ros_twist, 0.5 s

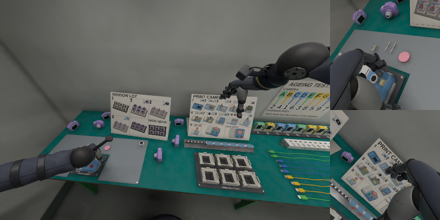R 450 -307 387, 0 0 -100, 100 0 0, 96, tips 15 -12 123, 21 106 124, 4 106 125, -13 107 122, -28 104 102. L 457 304 85, 6 -8 -100, -77 -64 0, 62, tips 15 -5 124, 24 -83 126, 6 -81 126, -10 -40 66, -22 -39 59. Base. Camera 134 -9 657, 76 -8 -65, -11 -99 0

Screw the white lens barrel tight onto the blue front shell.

right_twist: {linear: {x: 0.000, y: 0.000, z: 0.000}, angular: {x: 0.00, y: 0.00, z: 0.00}}
right_gripper: {position: 0.096}
right_thumb: {thumb_x: 0.000, thumb_y: 0.000, thumb_z: 0.000}
right_index: {index_x: 0.000, index_y: 0.000, index_z: 0.000}
right_middle: {middle_x: 0.000, middle_y: 0.000, middle_z: 0.000}
right_ring: {ring_x: 0.000, ring_y: 0.000, ring_z: 0.000}
right_little: {little_x: 0.000, little_y: 0.000, little_z: 0.000}
left_twist: {linear: {x: 0.104, y: -0.208, z: -0.001}, angular: {x: 0.06, y: 0.07, z: 0.42}}
left_gripper: {position: 0.040}
left_thumb: {thumb_x: 0.000, thumb_y: -0.016, thumb_z: -0.001}
left_index: {index_x: 0.000, index_y: 0.012, index_z: -0.001}
left_middle: {middle_x: 0.000, middle_y: 0.008, middle_z: -0.001}
left_ring: {ring_x: 0.000, ring_y: 0.000, ring_z: 0.000}
left_little: {little_x: 0.000, little_y: 0.000, little_z: 0.000}
cmd_vel: {linear: {x: 0.000, y: 0.000}, angular: {z: 0.000}}
